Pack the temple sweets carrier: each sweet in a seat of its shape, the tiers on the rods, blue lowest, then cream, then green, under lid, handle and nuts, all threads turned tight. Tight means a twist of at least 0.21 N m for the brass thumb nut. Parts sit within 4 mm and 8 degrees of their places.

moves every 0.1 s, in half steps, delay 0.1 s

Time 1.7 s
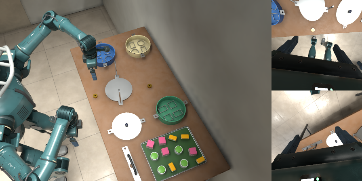C558 R422797376500600500491500600110e399753305 L440782461501600501508501400110e386739513

hold
R500494500 L500494500
R500480500e500482500 L500480500e500482500
R500464500e500464500 L500464500e500464500
R500452500e500454500 L500454500e500454500
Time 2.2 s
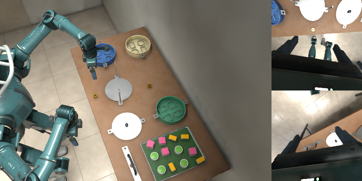C558 R422794376500600500491500600110e399752305 L441779461500600501508501400110e386738512

R500454500e500454500 L500454500e500456500
R500460500e500458500 L500460500e500458500
R500476500e500470500 L500476500e499470502
hold
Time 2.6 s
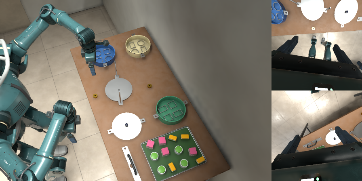C558 R422785376501600500491500600110e399742305 L440770461501600501508501400110e386728512

hold
hold
hold
hold
R499506482500500500460 L491506516500498500460
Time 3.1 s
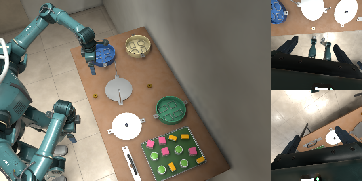C558 R422785376500600500491500600110e399741305 L440770461501600501508501400110e386727513

R499514462500500500460 L481516533500494500460
R497526437500500500460 L468528558500490500460
R497534418500500500460 L458538575500488500460
R497538404500500500460 L451542585500488500462
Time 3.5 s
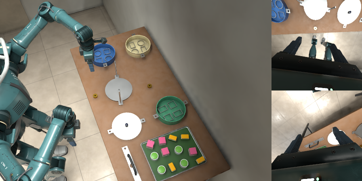C558 R422788369501600500491500600092e395744300 L437773468501600501512501401086e382729519

R497538403499500502465 L450542587500488500500
R498538405 L449544589499486502500e427534561
R498536411 L451544590499486502500e423534555
R497526433 L449542589500486500500
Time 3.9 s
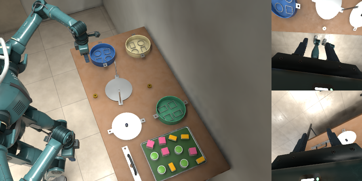C558 R422796349500600501491499600056e380751287 L426782486501600500521500402050e368736533

R498518455 L449544589502486501500
R501508478 L449544589501486503500
L452544588499486502500
L453542586500488500500
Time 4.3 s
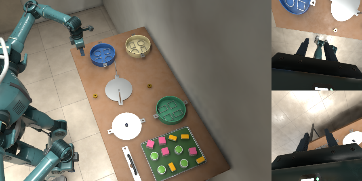C558 R422800338500600500491500600048e372754283 L416791505500600500531500405048e351746542

L455538581500488500500
L464530561502490501500
L477520542502494501500
L488510521
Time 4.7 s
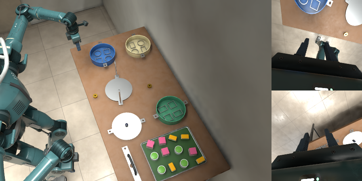C558 R422800339500600500491500600048e372754283 L407799521500600499539499408048e336754546

L497502507500498500500
hold
hold
hold
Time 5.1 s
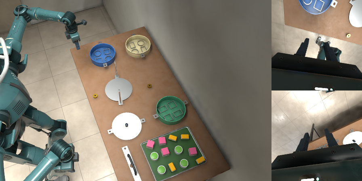C558 R422800339500600500491500600048e372754283 L405800523500600500541500409048e334756546

B501500501
B506497507
B515493519
R503502499 B527488534
L503502499 B538484548
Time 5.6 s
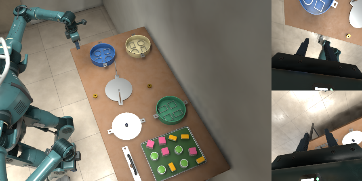C558 R426800340500600500489500599048e378754283 L405800524501600500543500410048e333755545

B547480559
B554477567
B559476573
B562475577
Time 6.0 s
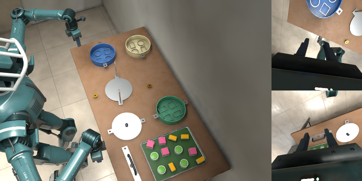C558 R455800352500600500473500596048e417754288 L405800530501600500557500418048e330756539

B562475577
B560476574
B555478568
B548481560
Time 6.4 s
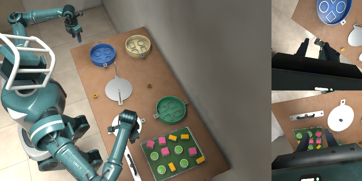C558 R492800375500600500452500588048e468754304 L404800538500600500574500432048e329756530

B539484550
B529487537
B518491523
B507497509
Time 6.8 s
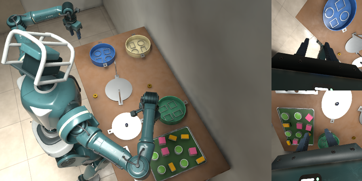C558 R514800396499600500439500580048e501754322 L401800544500600500583500444048e329756525

hold
hold
hold
hold
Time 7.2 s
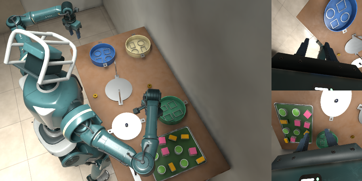C558 R515800398500600500438500579048e504754324 L401800544500600500584500445048e328756524

hold
hold
E497500
E479503
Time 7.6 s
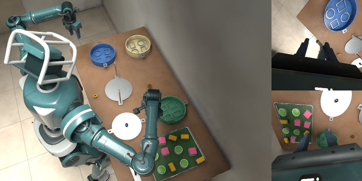C558 R515800398500600500438500579048e504754324 L401800544500600500584500445048e328756524

E449507
E418511
E401512
E405512
